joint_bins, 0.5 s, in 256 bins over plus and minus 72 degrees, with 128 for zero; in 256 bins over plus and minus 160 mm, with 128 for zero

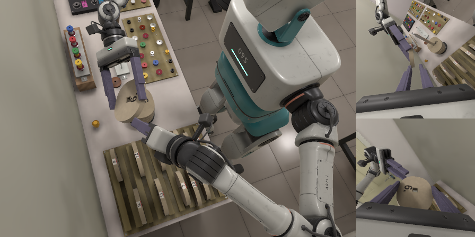R joints 115 49 -119 103 -2 33 -39, 497 -18 362, 14 93 -33, 67 -33 -67, 108. L joints 97 56 -76 109 -67 58 103, 487 76 383, 28 -72 -63, -64 35 -68, 25. Torso joints 366. Base. Camera 553 338 1057, -23 -33 -92, -92 39 8

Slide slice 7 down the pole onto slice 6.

133 141 129 131 112 144 111 206 128 144 117 137 122 141 144 51 129 128 128 128
